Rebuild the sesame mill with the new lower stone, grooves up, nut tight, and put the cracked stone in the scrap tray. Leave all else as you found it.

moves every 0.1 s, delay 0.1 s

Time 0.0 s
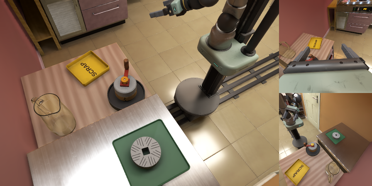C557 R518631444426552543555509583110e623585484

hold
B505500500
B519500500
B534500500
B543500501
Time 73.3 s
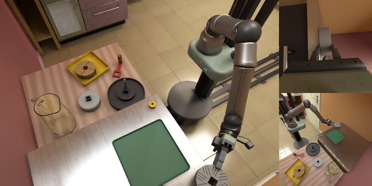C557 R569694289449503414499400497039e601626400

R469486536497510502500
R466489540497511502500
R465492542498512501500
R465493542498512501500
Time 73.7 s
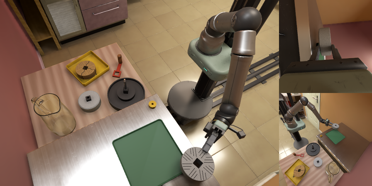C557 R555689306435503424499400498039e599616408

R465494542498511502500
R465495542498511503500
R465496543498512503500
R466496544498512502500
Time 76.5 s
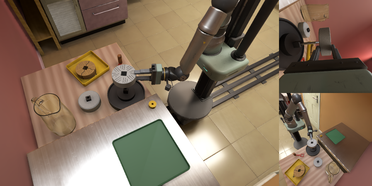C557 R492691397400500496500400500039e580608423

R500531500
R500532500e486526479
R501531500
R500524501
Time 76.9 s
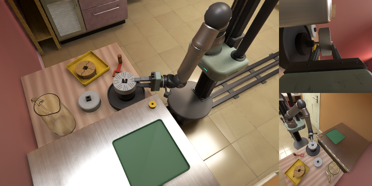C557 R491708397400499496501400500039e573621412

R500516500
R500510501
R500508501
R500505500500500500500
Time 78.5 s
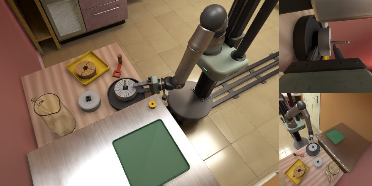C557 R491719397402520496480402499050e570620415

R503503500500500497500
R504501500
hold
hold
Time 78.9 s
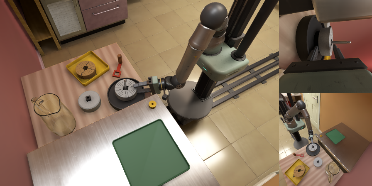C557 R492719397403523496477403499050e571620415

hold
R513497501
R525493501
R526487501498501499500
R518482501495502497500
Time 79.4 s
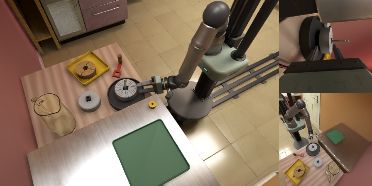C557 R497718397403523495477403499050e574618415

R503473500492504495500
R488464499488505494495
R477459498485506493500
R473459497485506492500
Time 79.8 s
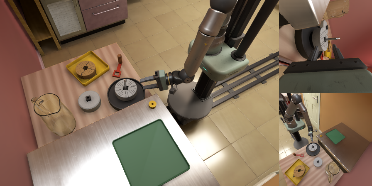C557 R498704397405530497470406515045e579603430

R471461496485506491500
R470465497484507492500
R470474497484507492500
R470484496485506492500
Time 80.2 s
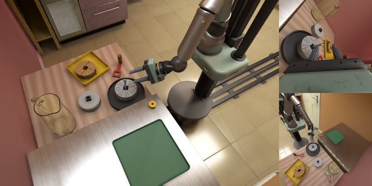C557 R487689396408540499462415538045e581598440

R470493495485506492500
R470500495484506492500
R470506495484506492500
R470511496484506492500
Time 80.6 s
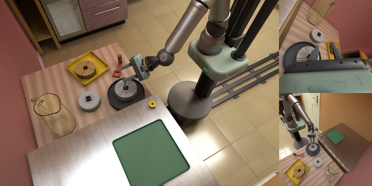C557 R472686394414552496458435563045e574599442

R470515495484506492500
R470518495485506492500
R470521495485506492500
R470524495484506492500
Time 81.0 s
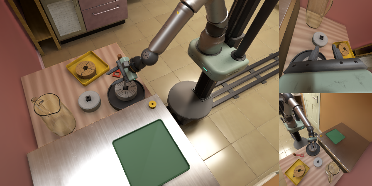C557 R458693392421560490458457580045e563606440

R470527495484506492500
R470529494484506492500
R471530495485506492500
R473528495486506493500
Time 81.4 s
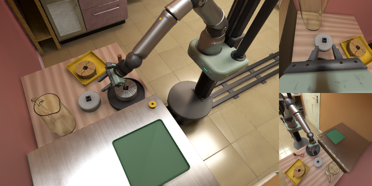C557 R446704390426566483462480590045e552614439

R478523496489504494500
R486516497492503496500
R493507500
R498502499
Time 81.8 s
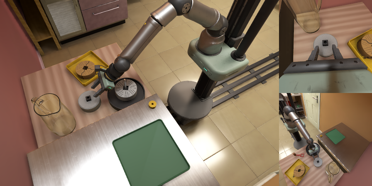C557 R437714388431569477468499595045e541624443

hold
hold
R495506497500499500500
R488512495
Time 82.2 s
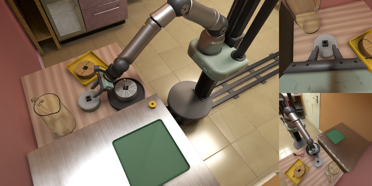C557 R436715388431569477468500595045e539625442

R484516495
R485515494
R487513495
R489511496
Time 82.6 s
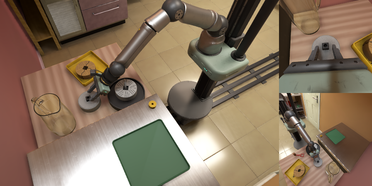C557 R430720386431569476467500594045e534632443

R494506497
R497502499
R499500500
hold
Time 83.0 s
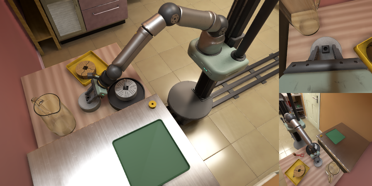C557 R427724385431569476467500594045e531637443

R500500500500500500460
R501500500500500500460
R500500500500500500473
hold
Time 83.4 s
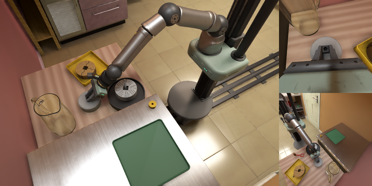C557 R427724385431569476467500594025e531637443

hold
hold
R502489500
R505476501
R510462503499502501500
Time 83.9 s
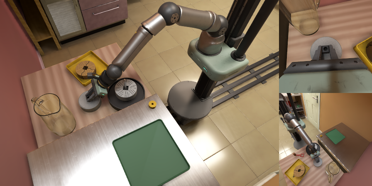C557 R428720385432570477467500594025e532634445

R518454504499505501500
R525454504500506501500
R527454505500506501500
R529455507500507501500
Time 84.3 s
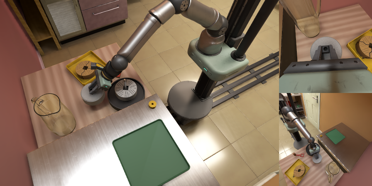C557 R436705387430569482474500597025e539623446

R531456507499507501500
R534459508499508501500
R536463509500509501500
R541469509500510501500
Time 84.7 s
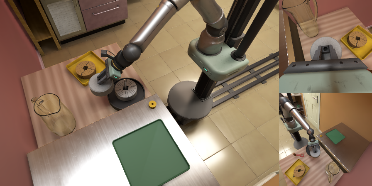C557 R450688390429569490485500599025e553609448

R544475510500510501500
R545483512500510501500
R542490511500510501500
R533495508500508501500
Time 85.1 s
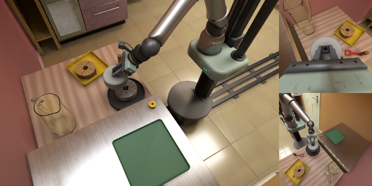C557 R472680395428569502502499600025e571597450

R522498506500505501500
R511498504499503501500
hold
R501497500500500501500
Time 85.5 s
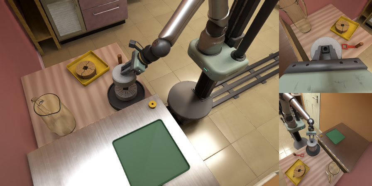C557 R477680397428569505507500600025e574596451

hold
hold
R501503500
R501510500
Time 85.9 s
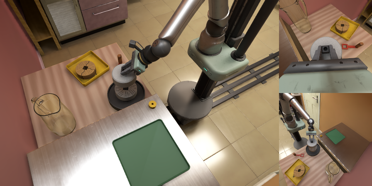C557 R477680396428569505507500600025e574596451

R500513500500501501500
R501511500
R502510500
R502510500
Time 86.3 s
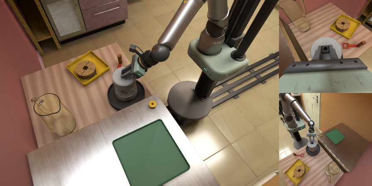C557 R477687396427569506508500600025e573597448

R501513500
R500517500
R501519501
R501519501
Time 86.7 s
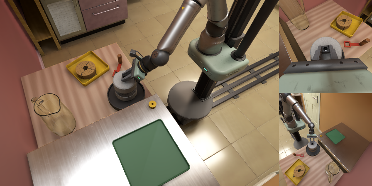C557 R477694396427568506508500600025e571599445

R501518500
R501515500
R501508500
R501501500
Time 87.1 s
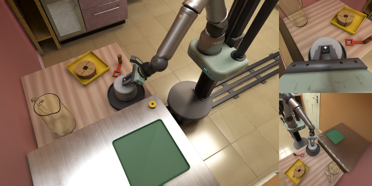C557 R477702396427568506508500600025e568602441

hold
hold
R501498500
hold
R500498500
hold
R501498500
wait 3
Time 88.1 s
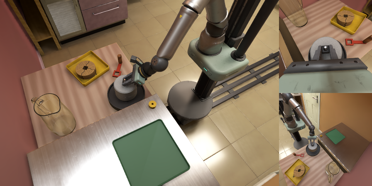C557 R477702396427568506508500600025e568602441

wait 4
R500500500500500500520
hold
hold
hold
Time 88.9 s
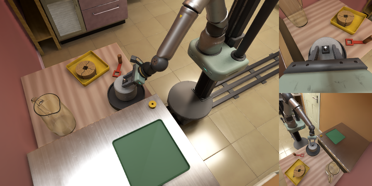C557 R477702396427568506508500600045e568602441

R501500500
R508495500
R515489501
R517487507
R514489516500502499500
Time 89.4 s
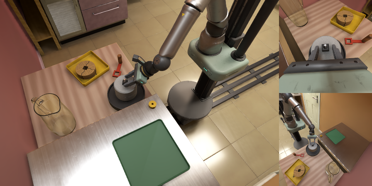C557 R482699397427568506508500600045e572599444

R508496529500504499500
R501504541500505498500
R496510548500506498500
R494512549499506498500
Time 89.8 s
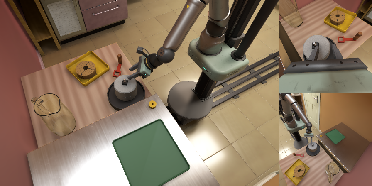C557 R484699411429570510514500599045e575596450

R493513549499506498500
R492514549500506498500
R492516548500506498500
R491518546500505498500
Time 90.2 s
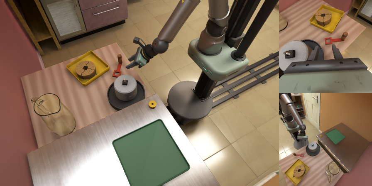C557 R481705433432572516523501597045e573595455

R490519544500505499500
R491519539500505499500
R493515530500504499500
R494511520500503499500
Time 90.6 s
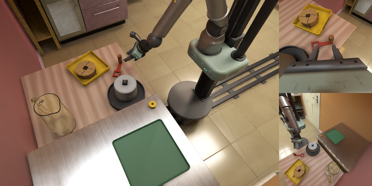C557 R478712449435573520530500596045e568597456

R497506510
R499502503
R500500500
hold
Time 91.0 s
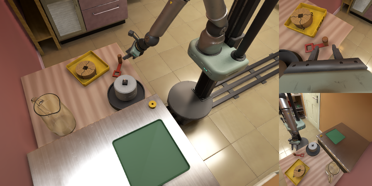C557 R476715455436574522532500595045e565598457

R499501500
R495506502
R489512503
R486515504
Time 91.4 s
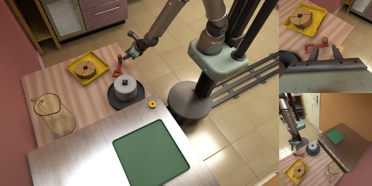C557 R474718456436574522532500595045e562600456

R486517505
R485517505
R485517504
R487515504
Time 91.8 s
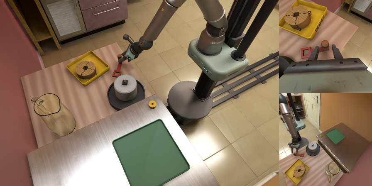C557 R468724458436574522532500595045e555605455

R490512504
R493507502
R497503501
hold
